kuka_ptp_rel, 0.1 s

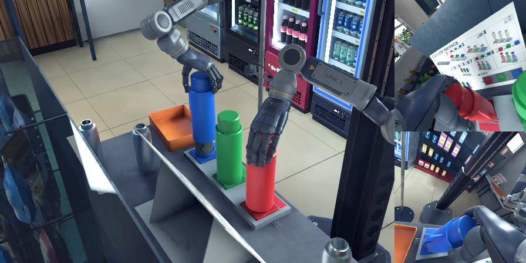R joints 31 78 -89 58 109 -107 -126, 471 -189 270, 0 0 -100, -92 40 0, 69, tips 16 5 125, 21 89 125, 4 89 125, -12 81 122, -27 84 109. L joints 32 32 -78 106 -5 -102 73, 455 111 218, 0 0 -100, -89 -46 0, 87, tips 15 4 124, 21 -98 125, 4 -97 125, -13 -98 122, -27 -96 106. Torso joints 796. Base. Camera 955 801 844, -35 -75 -55, -89 45 -6

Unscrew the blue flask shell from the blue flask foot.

R: PTP_REL {A1 1.44, A2 0.87, A3 1.61, A4 1.44, A5 1.39, A6 0.24, A7 4.47}
R: GRIP(53.8)
L: PTP_REL {A1 2.92, A2 0.22, A3 -1.97, A4 1.04, A5 1.34, A6 2.70, A7 -3.34}
L: GRIP(87.1)
